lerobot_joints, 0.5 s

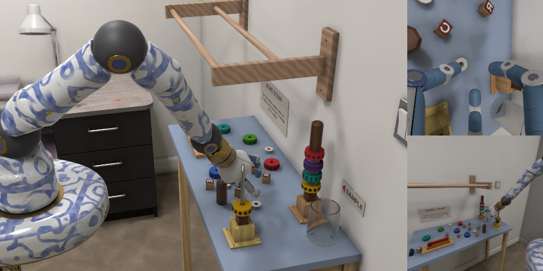R joints 18 47 34 114 -13 -7 27, 588 173 89, 47 43 -77, 88 -33 35, 43, tips 0 -29 147, 25 14 146, -25 15 147. Torso joints 533. Base. Camera 492 -912 799, -2 89 -46, 100 2 -1
{"j1.pos": 18.4, "j2.pos": 47.0, "j3.pos": 33.8, "j4.pos": 114.3, "j5.pos": -13.2, "j6.pos": -6.9, "j7.pos": 27.0, "grip.pos": 30, "thumb_x.pos": 0.0, "thumb_y.pos": -29.4, "thumb_z.pos": 146.6, "index_x.pos": 25.3, "index_y.pos": 14.4, "index_z.pos": 146.1, "middle_x.pos": -25.4, "middle_y.pos": 14.6, "middle_z.pos": 146.5, "t1.pos": 533.1, "forward.pos": 0.0, "left.pos": 0.0, "turn_left.pos": 0.0}

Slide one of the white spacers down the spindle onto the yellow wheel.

{"j1.pos": 19.7, "j2.pos": 54.1, "j3.pos": 35.4, "j4.pos": 110.1, "j5.pos": -15.6, "j6.pos": -6.4, "j7.pos": 25.4, "grip.pos": 30, "thumb_x.pos": 0.0, "thumb_y.pos": -29.6, "thumb_z.pos": 146.6, "index_x.pos": 25.5, "index_y.pos": 14.5, "index_z.pos": 146.2, "middle_x.pos": -25.8, "middle_y.pos": 14.8, "middle_z.pos": 146.1, "t1.pos": 533.1, "forward.pos": 0.0, "left.pos": -0.1, "turn_left.pos": 0.0}
